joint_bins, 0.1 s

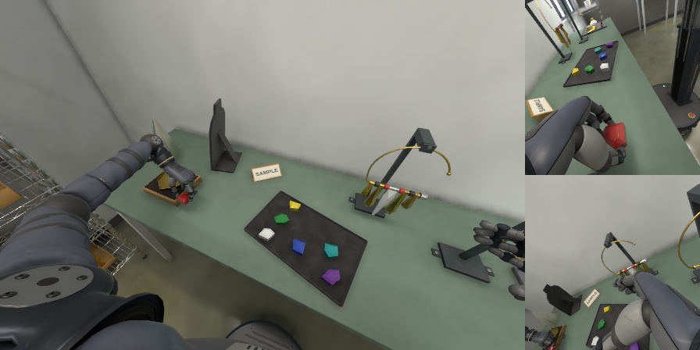R joints -33 44 65 142 -72 64 -115, 334 -279 355, 20 94 -28, 95 -26 -16, 96, tips 15 -12 123, 21 106 124, 4 106 125, -13 107 122, -28 104 102. L joints 40 62 -38 66 106 -101 -82, 436 447 82, -28 -3 -96, -10 100 0, 22, tips 15 -21 124, 15 -72 125, 6 -44 66, -10 -42 59, -21 -40 53. Torso joints 835. Base. Camera 128 25 619, 68 22 -70, 31 -95 0

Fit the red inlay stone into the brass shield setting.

128 128 128 128 128 128 128 255 128 128 128 128 128 128 128 128 128 128 128 128 128 128 128 126 132 133 127 131 137 143 20 128 128 128 128 128 128 128 128 128 128 128 128 128 128 128 128 128 128 128
